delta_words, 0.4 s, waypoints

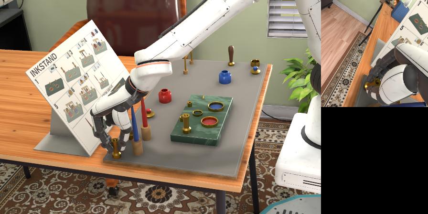R -187 719 1060, 0 100 0, -91 0 42, 7, tips 21 51 176, 34 78 178, 9 81 177, -14 57 93, -30 55 84. Camera 1513, -4 50 87, 100 8 0

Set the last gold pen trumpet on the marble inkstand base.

R up 16 close 7t501509497i499496499m500495498r500500493l501502495
